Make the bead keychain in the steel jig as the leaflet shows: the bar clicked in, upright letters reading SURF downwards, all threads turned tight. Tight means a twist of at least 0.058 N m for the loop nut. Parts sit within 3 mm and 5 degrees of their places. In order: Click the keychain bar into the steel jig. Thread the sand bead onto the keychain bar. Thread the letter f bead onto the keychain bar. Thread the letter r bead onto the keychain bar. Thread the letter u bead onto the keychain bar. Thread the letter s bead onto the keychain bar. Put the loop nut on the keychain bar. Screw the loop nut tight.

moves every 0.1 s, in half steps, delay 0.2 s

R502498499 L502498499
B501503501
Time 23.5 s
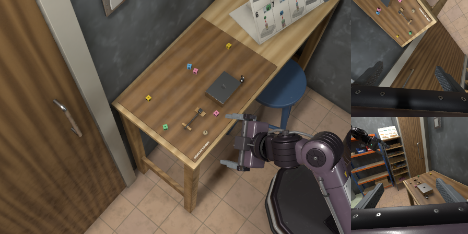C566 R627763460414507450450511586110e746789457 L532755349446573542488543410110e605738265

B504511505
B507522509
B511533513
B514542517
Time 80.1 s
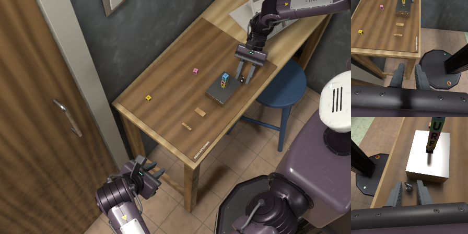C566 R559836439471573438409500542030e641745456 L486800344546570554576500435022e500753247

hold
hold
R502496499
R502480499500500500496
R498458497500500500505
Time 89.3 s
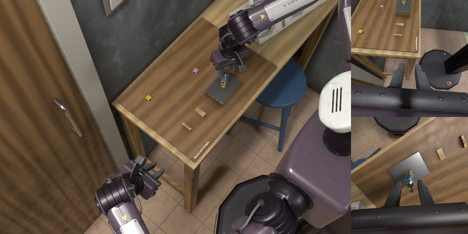C566 R541806430500600499412500453033e609703439 L485800344546570554576500435022e500753246

hold
hold
hold
hold
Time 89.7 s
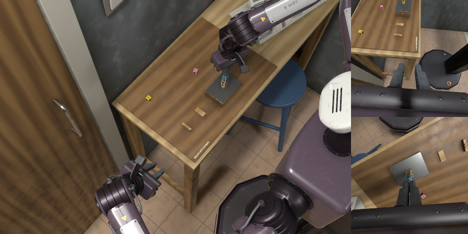C566 R541805429499600500412499452002e610703439 L486800344546570554576500435022e500753247

R504504502500546500500
R504504502500592500508
R503504500500608500500e497534522
R504504502500610500500e499540526
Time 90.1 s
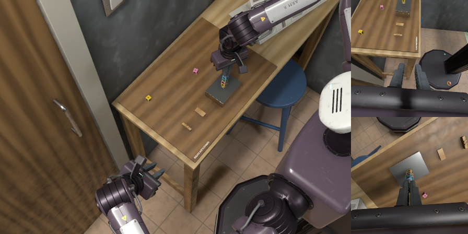C566 R541805429500600500401500484002e610705441 L485800344546570554576500435022e500753247

R504504502500610500500
R504504502500610500500
R506504501500612500500e496516508
R506504501500612500500
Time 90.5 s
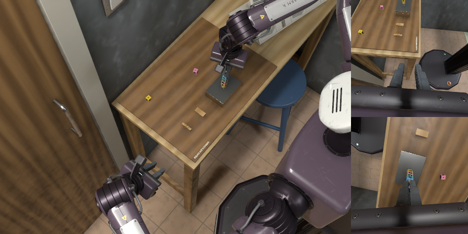C566 R541805429500600500416500554003e611712445 L485800344546570554576500435022e500753247

R506504501500610500500
R506502501499610498500e496518508
R506502501499610498500
R506502501500610500500e495510504
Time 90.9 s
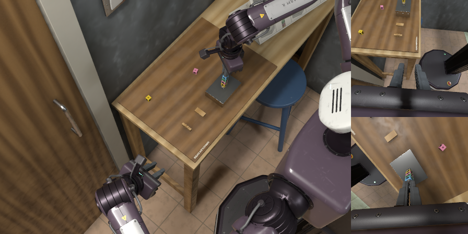C566 R541805430499600500484500599003e611715447 L485800344546570554576500435022e500753247

R506502501500610500500e495496496
R506502501502610499500e492494496
R506502501502608499500
R506502501500608500500e493500498
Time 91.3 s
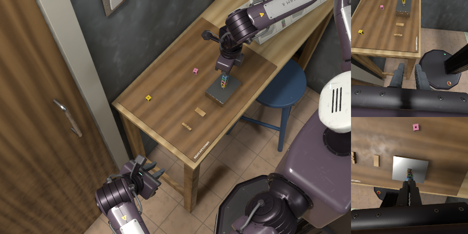C566 R541805430499600500563500578003e611715447 L485800344546570554576500435022e500753246

R506502501500610500500e495496496
R504502499500608500500
R504502499499608498500e493502498
R506502501499608498500e494496495
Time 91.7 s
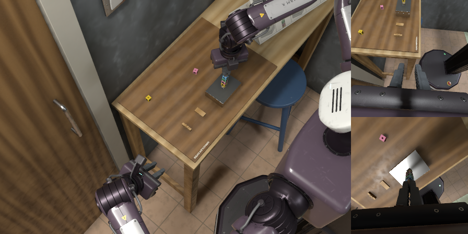C566 R541805430499600500600501495003e611716448 L485800344546570554576500435022e500753246

R504502499500608500500e496504501
R503502500500608500500e494498499
R504502502500608500500
R504502499500608500500e494508502
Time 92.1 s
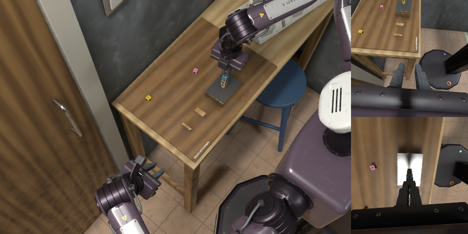C566 R541805430499600500571500430003e611715447 L485800344546570554576500435022e500753247

R503502500499608498500e494496495
R503502500499608498500
R504502499500608500500e496514505
R504502502500600500500
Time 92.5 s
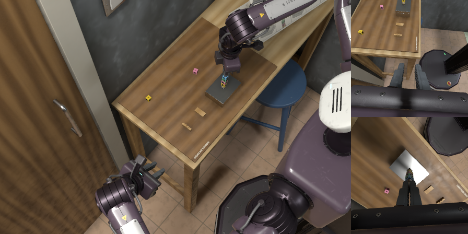C566 R541805430500600500496500400003e611716447 L486800344546570554576500435022e500753247

R504502502500562500500
R503502500500522500500
hold
hold
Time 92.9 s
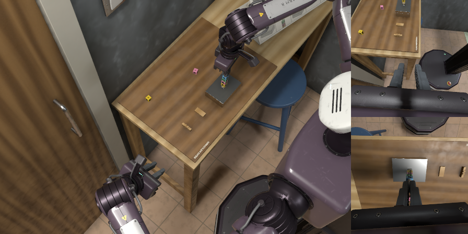C566 R541806430500600500441500419003e611718448 L485800344546570554576500435022e500753247

R504502502500498500526
hold
hold
hold
hold
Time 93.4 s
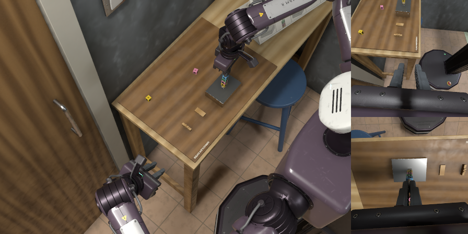C566 R541806430500600500440500420012e611718448 L485800344546570554576500435022e500753247

hold
R503498498500492500500
R503498498500454500500
R503498500500412500500e497482492
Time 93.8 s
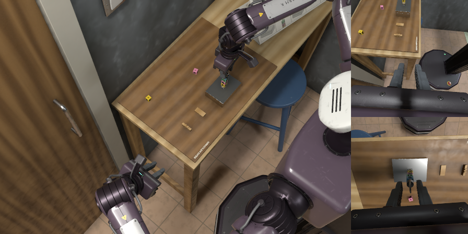C566 R541806430500600500443500418029e611718448 L485800344546570554576500435022e500753247

R503498500498396501500
R503500500498394501500e497482490
R503500500501392502500
R503498500501392502500
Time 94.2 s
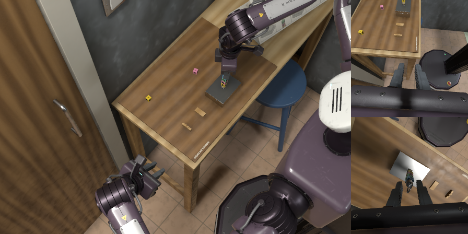C566 R541806430500600500513500401029e611714447 L486800344546570554576500435022e500753246

R503498500500392500500e493480488
R503498500500392500500
R502498499500392500500
R503500500500392500500e495496496
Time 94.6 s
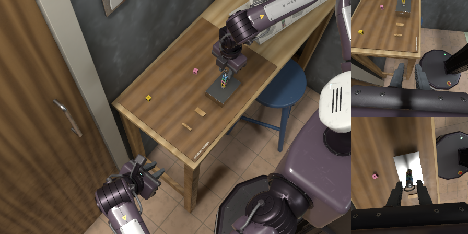C566 R541806430500600500582500443029e610710444 L485800344546570554576500435022e500753246

R504500502500392500500
R503500500498392501500e497502500
R502498499498392501500
R503498500501392502500e496500498
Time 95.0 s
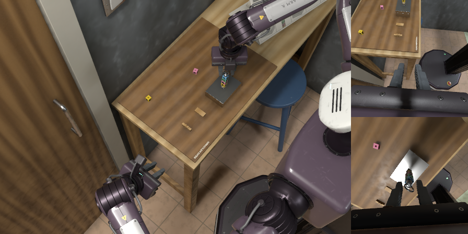C566 R541806430500600500597500523029e610709444 L485800344546570554576500435022e500753247

R503498500501392502500e498506504
R504500499500392500500
R503500500500392500500e496498498
R503498500498392501500e496504501
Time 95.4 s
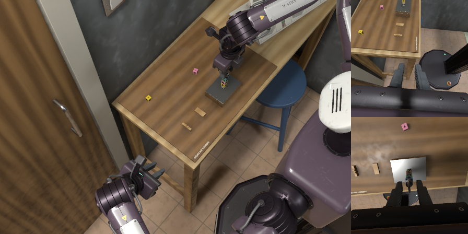C566 R541806430500600500548500588029e610709443 L485800344546570554576500435022e500753246

R503498500498392501500
R503500500500392500500e496502501
R503500500500392500500
R503500500500394500500e496506501
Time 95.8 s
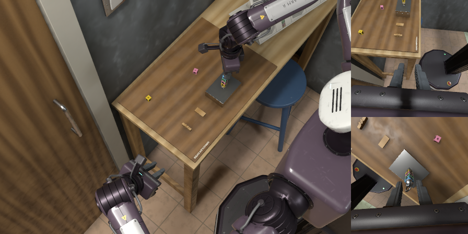C566 R541806430500600500467500594029e610709443 L486800344546570554576500435022e500753246

R502498499500392500500
R503498500500392500500e496502501
R503498500498392501500
R504500499498392501500
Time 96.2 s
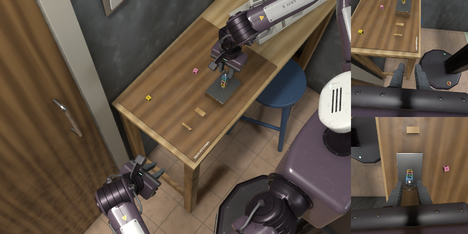C566 R541806430500600500408500539029e610709443 L485800344546570554576500435022e500753247

R503498500500392500500
R503498500500400500500e489472475
R503498500500438500500
hold
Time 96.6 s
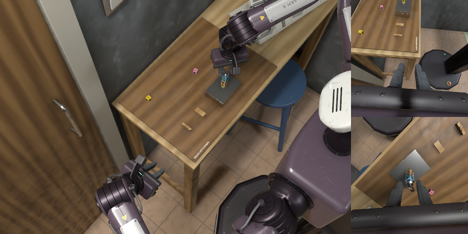C566 R541806430500600500408500460029e610704440 L486800344546570554576500435022e500753246

hold
R504500502500500500471
hold
hold
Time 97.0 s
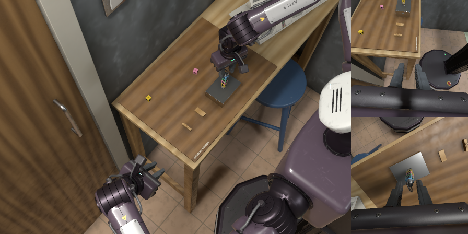C566 R541806430500600500412500452029e610703439 L485800344546570554576500435022e500753247

hold
R504500499
hold
hold
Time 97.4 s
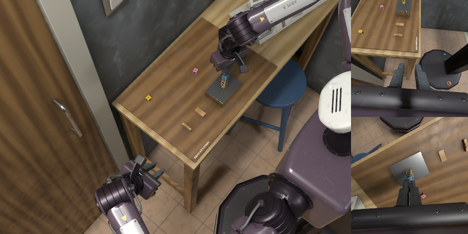C566 R541806430500600500412500452002e610703439 L485800344546570554576500435022e500753246

hold
R504500499500546500508
R504500499500594500500e497516512
R504500499500608500500
R504500499500608500500e499540526
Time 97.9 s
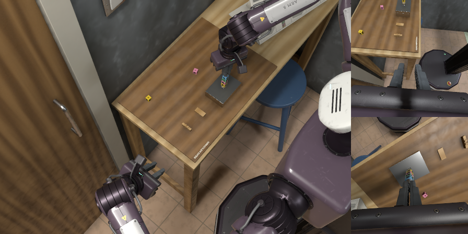C566 R541806430500600500403500475002e610705441 L485800344546570554576500435022e500753246

R504500499500608500500
R504500499500608500500
R504500499500608500500e495512506
R502500499500608500500
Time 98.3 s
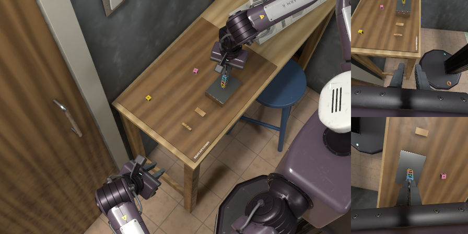C566 R541806430500600500423500564003e611712445 L485800344546570554576500435022e500753246

R503500500500608500500
R503500500500608500500e499518508
R503500500500608500500e498510504
R503500500500608500500e497506502
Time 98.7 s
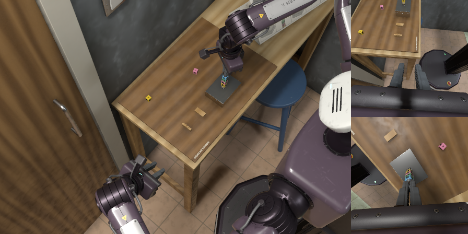C566 R541806430500600500485500599003e611715447 L485800344546570554576500435022e500753246

R503500500501608502500e496498498
R503500500500608500500e495496496
R501500502500608500500
R502500503502608499500e493498498
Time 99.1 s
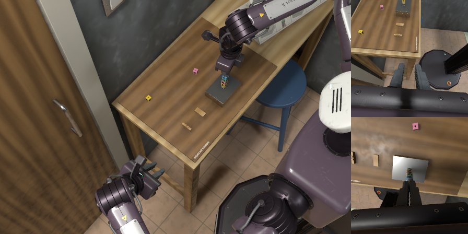C566 R541806429500600500563500577003e611715447 L485800344546570554576500435022e500753247

R504500502502608499500e495494496
R504500502502608499500e498502501
R504500502500608500500e496498498
R504500502500608500500
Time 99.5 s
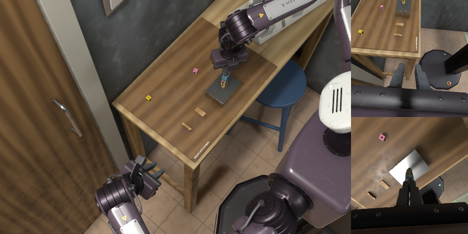C566 R541806429500600500600500505003e611715447 L485800344546570554576500435022e500753247

R504500502502608499500e497506502
R505500504502608499500e494494495
R506500501502608499500
R506500501500608500500e496498498
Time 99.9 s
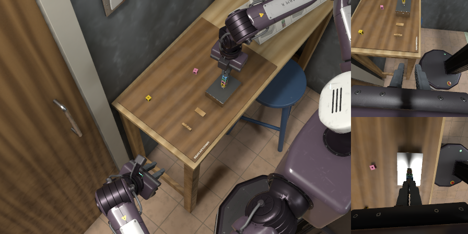C566 R541806429499600500571500429003e611715447 L485800344546570554576500435022e500753247

R506500501500608500500e496492495
R506500501499608498500
R506500501499608498500e495514506
R506500501500600500500e497506502
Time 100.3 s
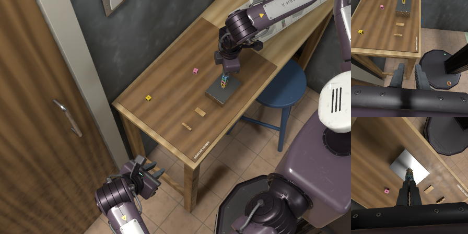C566 R541806430499600500495500400003e611716448 L485800344546570554576500435022e500753247

R506500501500562500500
hold
hold
hold
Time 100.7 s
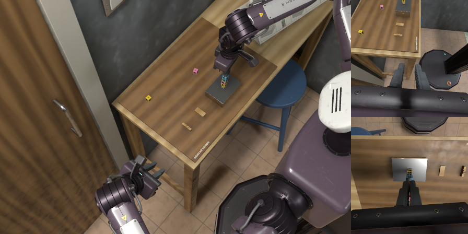C566 R541806430499600500440500420003e611717448 L485800344546570554576500435022e500753246

R506500501500500500526
hold
hold
R504500499
R503498498500498500500
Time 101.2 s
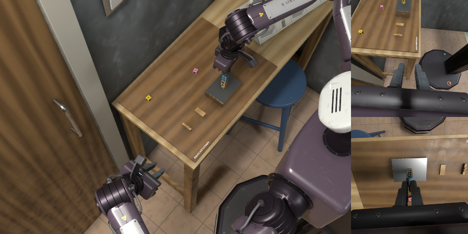C566 R541806430500600500440500420021e611717448 L486800344546570554576500435022e500753246

hold
R502498499500474500500
R503500500500430500500e494486492
R503500500500402500500
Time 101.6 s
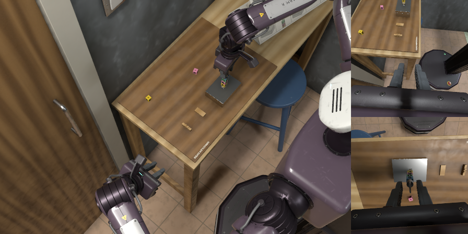C566 R541806430500600500447500415029e611717448 L485800344546570554576500435022e500753247

R503498500500394500500e495482489
R503498500500392500500
R503498500500392500500e495480486
R503500500498392501500
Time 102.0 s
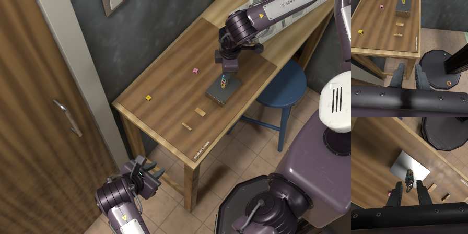C566 R541806430500600500523500403029e610713446 L486800344546570554576500435022e500753246

R503498500498392501500e495480486
R503498500500392500500e495490494
R503498500501392502500
R503500500501392502500e497502500
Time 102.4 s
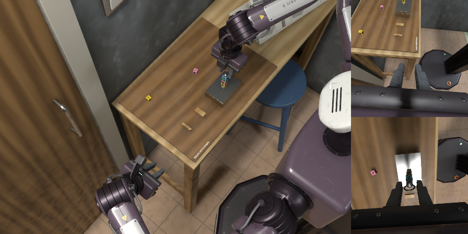C566 R541806430500600500588500452029e610709443 L485800344546570554576500435022e500753246

R503500500500392500500e495506504
R503500500500392500500
R503498500500392500500e496502501
R503498498500392500500
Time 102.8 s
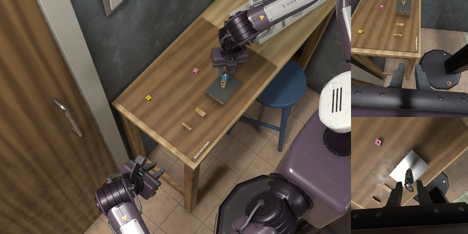C566 R541806430500600500594500533029e610709443 L485800344546570554576500435022e500753247

R503498500498392501500e498504501
R503498500498392501500
R503500500500392500500
R503500500500392500500e496504501
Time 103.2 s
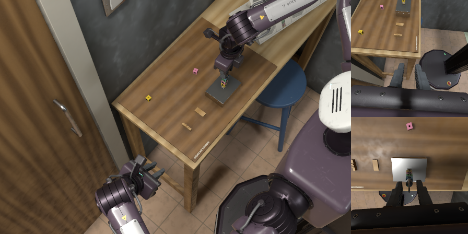C566 R541806430500600500538500592029e610709443 L485800344546570554576500435022e500753246

R503500500500392500500
R503500500500394500500e497504502
R503498500498394501500
R503498500498392501500e497502500
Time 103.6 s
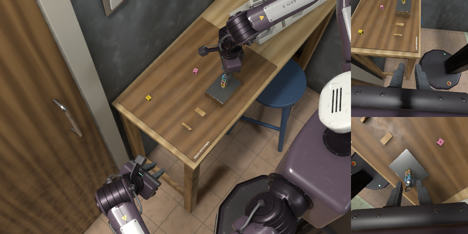C566 R541806430500600500458500591029e610709443 L485800344546570554576500435022e500753247

R503498500500392500500e497506502
R504500499500392500500
R502498499500392500500
R502498499500392500500
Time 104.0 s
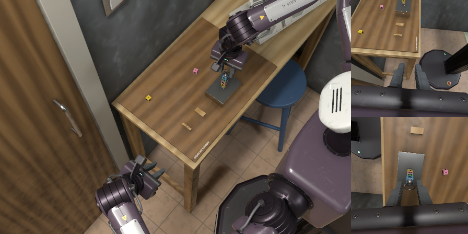C566 R541806430500600500404500529029e610708443 L485800344546570554576500435022e500753247

R504500499500392500500e493478483
R504500502498416501500e494476482
R504498502500462500500
R504498499500492500500
